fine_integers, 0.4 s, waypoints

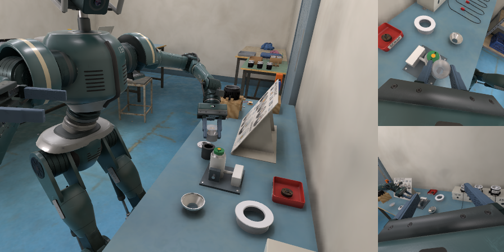R 336 -337 401, 77 63 -7, 63 -77 5, 110. L 424 196 153, 38 -62 -68, -85 -53 0, 41. Base. Camera 763 -585 566, -45 79 -41, 86 51 5
33606,-33700,40076,-18955,-7233,-17974,11000,42420,19636,15301,22480,-12531,9735,4087,0,0,0

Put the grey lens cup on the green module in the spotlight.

33617,-33704,40074,-18961,-7234,-17971,11000,44021,21239,15140,22778,-12180,9897,3699,-6,4,0
